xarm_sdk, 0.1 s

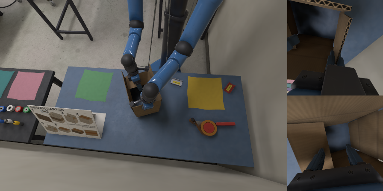R 504 -27 194, 14 31 -94, 74 59 31, 65. L 641 70 240, 14 -15 -98, 77 63 1, 7. Base. Camera 833 208 1067, -29 -19 -94, -41 91 -6
right.set_servo_cartesian([503.8, -26.9, 193.8, 161.8, -8.2, 131.4])
right.set_gripper_position(590)
left.set_servo_cartesian([640.9, 69.8, 239.6, 179.3, 11.9, 129.1])
left.set_gripper_position(64)
base.move(0.0, 0.0, 0.0)

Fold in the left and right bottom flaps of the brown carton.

right.set_servo_cartesian([504.1, -26.9, 190.0, 161.5, -8.4, 131.7])
right.set_gripper_position(589)
left.set_servo_cartesian([640.7, 69.3, 239.2, 179.7, 11.9, 129.3])
left.set_gripper_position(44)
base.move(0.0, -0.1, 0.0)
